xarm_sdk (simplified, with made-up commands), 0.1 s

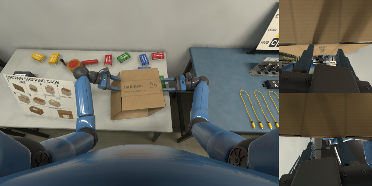R 525 -156 958, 2 99 -16, -98 -1 -18, 55. L 521 131 967, 13 -73 -67, 98 1 18, 55. Base. Head 0 61. Camera 96 0 1639, 48 0 -88, 0 -100 0
right.set_servo_cartesian([524.6, -156.2, 957.8, -132.2, 76.1, -42.5])
right.set_gripper_position(497)
left.set_servo_cartesian([521.3, 131.4, 967.2, 165.4, 45.8, 80.2])
left.set_gripper_position(499)
base.move(0.0, 0.0, 0.0)
head.move(0.0, 61.4)

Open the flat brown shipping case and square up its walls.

right.set_servo_cartesian([521.9, -156.7, 939.9, -166.1, 80.0, -75.7])
left.set_servo_cartesian([520.0, 130.8, 950.2, 176.6, 46.7, 87.9])
base.move(0.2, 0.0, 0.0)
head.move(0.1, 61.3)
